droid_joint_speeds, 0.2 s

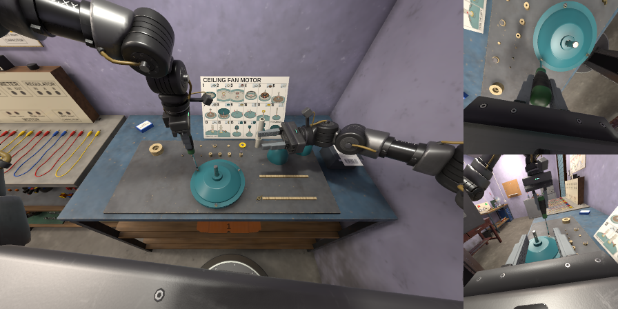R joints 79 43 -99 98 0 45 -108, 510 -62 217, -18 98 -6, 98 19 0, 50. L joints 128 24 -122 115 -62 25 -76, 476 189 220, 0 0 -100, -96 -28 0, 29. Torso joints 695. Base. Head 6 50. Camera 127 8 586, 64 6 -77, 10 -100 0

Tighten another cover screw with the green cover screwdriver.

[-0.01, -0.01, -0.01, -0.02, 0.00, 0.01, -0.01, 0.54, -0.07, 0.02, 0.07, 0.00, -0.06, -0.02, 2.13, 1.00, 0.008, 0.000, 0.000, 0.00, 0.00, 0.00]
